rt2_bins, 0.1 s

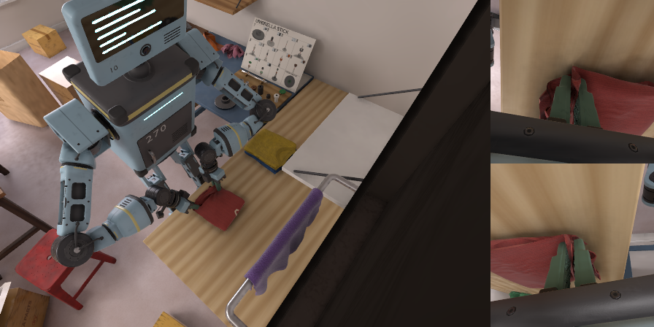R 269 -96 802, 23 47 -85, -97 8 -23, 7. L 281 33 798, 23 -7 -97, 97 6 23, 6. Base. Camera 809 -341 1854, -40 43 -81, 77 64 -4

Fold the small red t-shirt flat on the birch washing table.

0 128 128 128 128 128 128 239 128 128 128 128 128 128 243 128 128 128
